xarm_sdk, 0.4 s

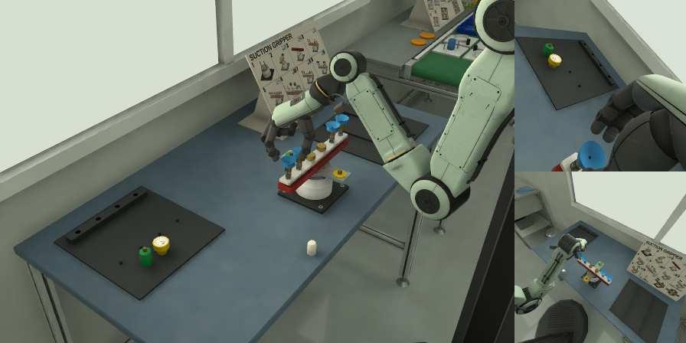R 413 -271 203, 2 2 -100, 98 -22 1, 44, tips 19 24 148, 31 87 150, 8 88 150, -13 49 78. Base. Camera 592 812 916, -8 -82 -57, -100 10 -1
arm.set_servo_cartesian([413.1, -271.3, 203.2, 179.3, -1.3, 77.3])
arm.set_gripper_position(327)
arm.move_thumb(19.1, 24.2, 148.2)
arm.move_index(30.5, 87.4, 149.8)
arm.move_middle(8.1, 87.9, 149.7)
arm.move_ring(-13.3, 49.3, 77.6)
base.move(0.0, 0.0, 0.0)

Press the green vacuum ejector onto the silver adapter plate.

arm.set_servo_cartesian([467.5, -249.7, 222.6, 179.6, -0.8, 77.3])
arm.set_gripper_position(183)
arm.move_thumb(20.7, 40.6, 146.2)
arm.move_index(29.5, 78.3, 148.8)
arm.move_middle(8.1, 78.2, 147.7)
arm.move_ring(-13.3, 48.7, 77.3)
base.move(-0.1, 0.0, 0.0)
